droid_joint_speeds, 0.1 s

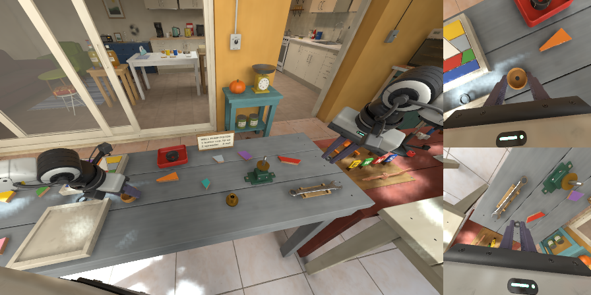R joints 91 48 -81 97 -102 88 -97, 560 -249 162, 31 0 -95, 55 82 17, 16. L joints 55 97 -77 130 -117 58 51, 358 414 18, 31 5 -95, 14 -99 0, 54. Torso joints 388. Base. Head 13 42. Camera 152 19 504, 73 17 -67, 23 -97 0

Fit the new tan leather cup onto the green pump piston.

[0.00, -0.01, 0.00, -0.01, 0.00, 0.00, 0.00, 0.92, 0.15, 0.03, 0.24, 0.08, 0.29, 0.30, -0.09, 0.59, 0.000, 0.000, 0.000, 0.00, 0.00, 0.00]
